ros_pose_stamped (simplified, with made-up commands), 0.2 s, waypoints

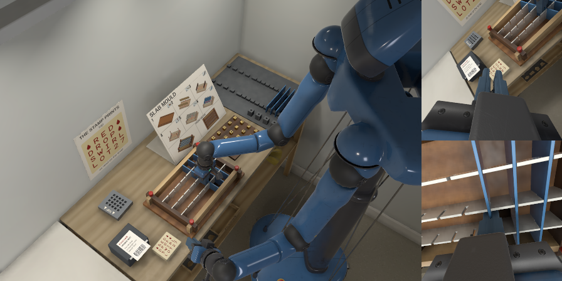R 505 -92 57, 1 0 -100, -57 -82 0, 3. L 541 290 251, 49 -66 -57, -82 -14 -55, 10. Base. Camera 484 873 1580, 0 -62 -79, -100 -2 2
right_pose: {position: {x: 0.5047, y: -0.0919, z: 0.0569}, orientation: {x: -0.954, y: 0.300, z: -0.002, w: 0.002}}
right_gripper: {position: 0.0032}
left_pose: {position: {x: 0.5414, y: 0.2903, z: 0.2512}, orientation: {x: 0.596, y: -0.654, z: 0.463, w: 0.048}}
left_gripper: {position: 0.0101}
base: {forward: 0.0000, left: 0.0000, turn_left: 0.000}

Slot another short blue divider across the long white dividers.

right_pose: {position: {x: 0.5048, y: -0.0918, z: 0.0556}, orientation: {x: -0.954, y: 0.300, z: -0.003, w: 0.002}}
right_gripper: {position: 0.0162}
left_pose: {position: {x: 0.5416, y: 0.2902, z: 0.2508}, orientation: {x: 0.596, y: -0.654, z: 0.463, w: 0.048}}
